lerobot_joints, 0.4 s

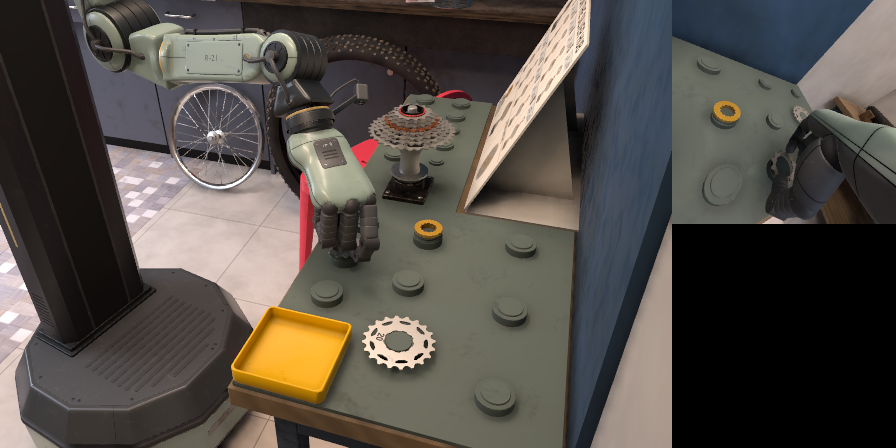R joints 3 16 84 -22 -68 32, 682 -87 20, -1 -6 -100, 84 -54 3, 24, tips 22 26 129, 22 86 130, 8 52 83, -14 49 73. Torso joints 697. Camera 1033 -659 530, -44 69 -57, 85 52 -3
{"j1.pos": 2.6, "j2.pos": 15.9, "j3.pos": 84.1, "j4.pos": -22.5, "j5.pos": -68.1, "j6.pos": 31.8, "grip.pos": 21, "thumb_x.pos": 22.2, "thumb_y.pos": 26.0, "thumb_z.pos": 128.6, "index_x.pos": 22.3, "index_y.pos": 86.0, "index_z.pos": 130.4, "middle_x.pos": 8.0, "middle_y.pos": 52.5, "middle_z.pos": 82.6, "ring_x.pos": -13.7, "ring_y.pos": 49.4, "ring_z.pos": 73.4, "t1.pos": 696.8}

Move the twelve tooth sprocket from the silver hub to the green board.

{"j1.pos": 2.6, "j2.pos": 15.7, "j3.pos": 83.4, "j4.pos": -22.6, "j5.pos": -67.1, "j6.pos": 32.2, "grip.pos": 17, "thumb_x.pos": 21.9, "thumb_y.pos": 27.4, "thumb_z.pos": 127.8, "index_x.pos": 22.9, "index_y.pos": 82.3, "index_z.pos": 129.0, "middle_x.pos": 8.0, "middle_y.pos": 52.5, "middle_z.pos": 82.5, "ring_x.pos": -13.7, "ring_y.pos": 49.0, "ring_z.pos": 74.1, "t1.pos": 696.8}
